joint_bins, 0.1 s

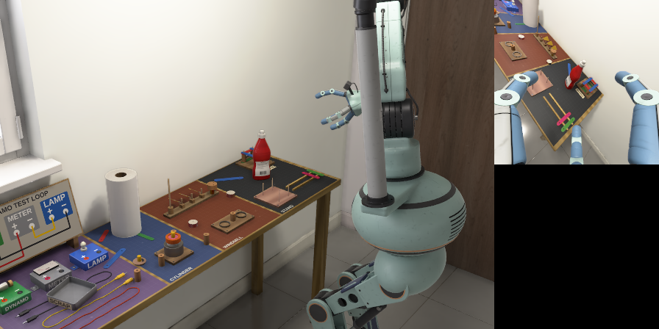R joints 64 16 145 81 73 -73, 285 -148 275, 76 45 -46, 49 -87 -3, 129, tips 0 -72 147, 63 36 147, -63 36 147. Torso joints 219. Camera -776 1594 1021, 57 -70 -42, -77 -63 0

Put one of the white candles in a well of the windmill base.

113 124 122 120 115 141 205 128 130 128 124 125 128 132 125 128 128
